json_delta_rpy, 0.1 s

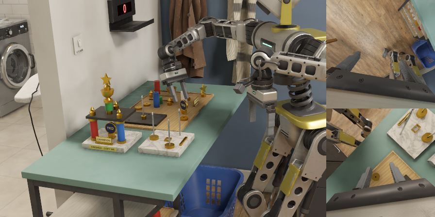R 375 -279 131, -15 40 -91, 94 35 0, 50. L 308 350 229, 0 0 -100, 0 -100 0, 110. Base. Camera 937 1616 793, -23 -91 -34, -96 26 -5

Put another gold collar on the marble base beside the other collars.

{"right": {"position": {"x": -7.4, "y": -14.6, "z": -9.8}, "rotation": {"roll": 0.0, "pitch": 0.0, "yaw": 3.9}}}
